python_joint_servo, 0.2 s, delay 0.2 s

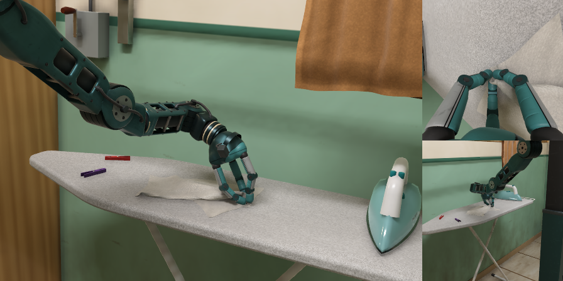R joints 12 44 40 -70 -85 -86, 563 -284 897, -7 -50 -86, 13 85 -50, 2, tips 0 -9 154, 8 4 153, -9 5 153. Torso joints 707. Camera -460 -646 1321, 88 40 -26, 42 -90 6
arm.servo_j([0.212, 0.770, 0.706, -1.230, -1.478, -1.494])
arm.gripper.move(0.002)
arm.move_thumb(0.000, -0.009, 0.154)
arm.move_index(0.008, 0.004, 0.153)
arm.move_middle(-0.009, 0.005, 0.153)
torso.move(0.707)

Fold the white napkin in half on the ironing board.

arm.servo_j([0.202, 0.741, 0.892, -1.214, -1.526, -1.636])
arm.gripper.move(0.036)
arm.move_thumb(0.000, 0.025, 0.132)
arm.move_index(-0.025, -0.015, 0.123)
arm.move_middle(0.024, -0.014, 0.124)
